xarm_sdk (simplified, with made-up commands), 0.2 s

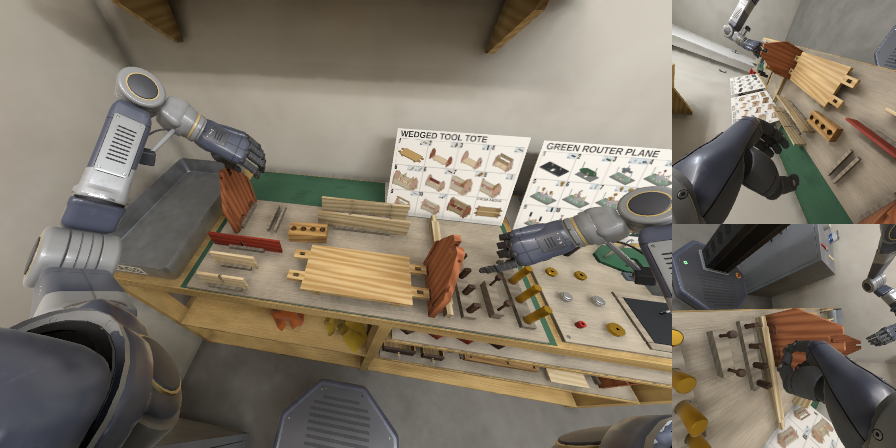R 477 -348 156, 48 10 -87, -47 87 -16, 0, tips 33 78 94, 29 110 121, 5 40 64, -10 37 59, -22 38 54. L 559 315 276, 43 -1 -90, 11 99 4, 40, tips 15 -19 125, 21 -74 125, 4 -74 125, -12 -75 122, -27 -77 110. Base. Head 9 49. Camera 111 12 625, 65 10 -75, 15 -99 0
right.set_servo_cartesian([476.6, -348.3, 156.0, -169.9, 27.6, -146.5])
right.set_gripper_position(0)
right.move_thumb(33.0, 78.2, 94.4)
right.move_index(28.8, 109.8, 121.5)
right.move_middle(5.3, 40.1, 63.8)
right.move_ring(-9.6, 37.4, 58.7)
right.move_little(-21.6, 37.9, 54.1)
left.set_servo_cartesian([559.3, 314.7, 275.8, 177.3, 25.6, 172.4])
left.set_gripper_position(358)
left.move_thumb(14.6, -18.8, 124.7)
left.move_index(21.2, -74.5, 125.3)
left.move_middle(3.7, -74.0, 125.0)
left.move_ring(-12.4, -74.6, 122.1)
left.move_little(-27.4, -77.2, 109.6)
base.move(0.0, 0.0, 0.0)
head.move(8.7, 48.7)

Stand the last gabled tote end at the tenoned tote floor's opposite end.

right.set_servo_cartesian([476.9, -348.5, 155.4, -169.9, 27.6, -146.6])
right.move_thumb(32.4, 78.6, 94.8)
right.move_index(28.7, 110.2, 121.8)
right.move_middle(5.2, 40.1, 64.5)
right.move_ring(-9.7, 37.5, 58.3)
right.move_little(-21.4, 37.9, 54.1)
left.set_servo_cartesian([582.5, 363.5, 266.9, 176.7, 27.4, 172.2])
left.set_gripper_position(359)
left.move_thumb(14.8, -19.1, 124.6)
left.move_index(21.2, -74.4, 125.3)
left.move_middle(3.6, -73.7, 124.9)
left.move_ring(-12.6, -74.5, 122.1)
left.move_little(-27.4, -77.3, 109.6)
base.move(-0.2, -0.1, 0.0)
